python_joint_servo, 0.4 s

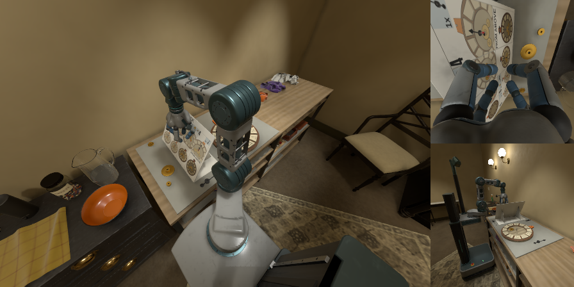R joints 46 -50 -3 111 1 69 -37, 496 -94 1058, 6 0 -100, 76 65 5, 33, tips 0 -26 158, 26 0 158, 0 26 157, -26 0 158. Torso joints 591. Base. Head -41 48. Camera 0 112 1567, 51 -43 -74, -65 -76 0
arm.servo_j([0.795, -0.876, -0.058, 1.937, 0.010, 1.199, -0.640])
arm.gripper.move(0.033)
arm.move_thumb(0.000, -0.026, 0.158)
arm.move_index(0.026, 0.000, 0.158)
arm.move_middle(0.000, 0.026, 0.157)
arm.move_ring(-0.026, 0.000, 0.158)
torso.move(0.591)
base.move(0.000, 0.000, 0.000)
head.move(-0.708, 0.838)

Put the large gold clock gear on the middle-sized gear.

arm.servo_j([0.707, -0.956, 0.152, 2.016, -0.006, 0.962, -0.449])
